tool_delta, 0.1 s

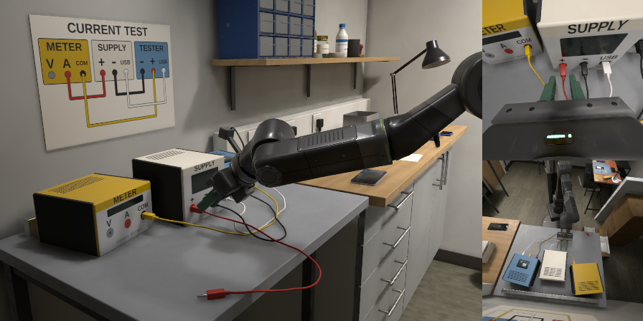R -77 307 863, -61 68 41, 56 0 83, 27. Camera 369, 0 24 97, 100 2 0

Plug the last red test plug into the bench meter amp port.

R478486453506500495511
